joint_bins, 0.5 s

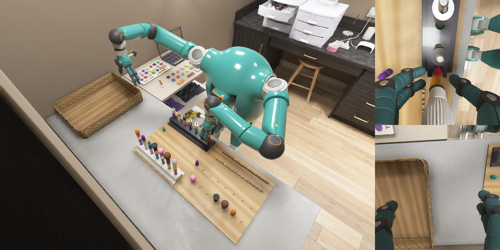R joints 77 105 -34 99 108 -107 -68, 416 -460 266, 0 0 -100, 0 100 0, 126, tips 0 -75 146, 12 74 147, -12 74 147. L joints 102 51 -68 131 -88 91 -78, 340 68 100, 0 -1 -100, -100 0 0, 37, tips 0 28 146, 12 -27 147, -12 -27 146. Torso joints 418. Base. Camera 881 430 955, -47 -45 -76, -67 74 -2

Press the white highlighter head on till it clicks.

129 127 128 127 127 127 128 255 128 128 128 128 128 128 128 128 128 122 126 123 127 118 125 127 75 128 128 128 128 128 128 128 128 128 128 128 128 128
